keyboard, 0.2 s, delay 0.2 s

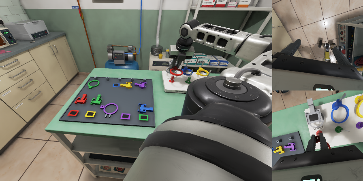R 226 292 569, 2 96 30, 100 1 -9, 15. L -517 213 -160, 0 100 0, 57 0 82, 110. Base. Head -55 40. Camera 1281, 0 64 77, 100 0 0

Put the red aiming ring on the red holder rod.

R> x15
